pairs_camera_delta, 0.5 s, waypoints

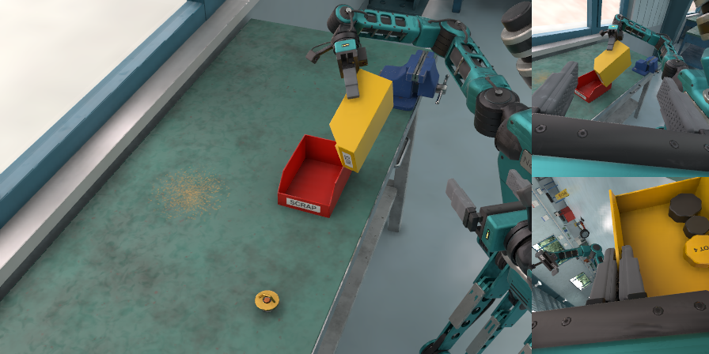R 206 -195 1533, 9 93 -35, 21 33 92, 7. L 344 13 1025, -21 -59 78, 98 -14 16, 94. Camera 1161, -3 -75 -66

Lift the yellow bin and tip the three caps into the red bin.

R: position x=-57 y=-10 z=+53 rotation rx=-15.8 ry=+24.7 rz=-6.9 grip=-7 | L: position x=+0 y=+0 z=+0
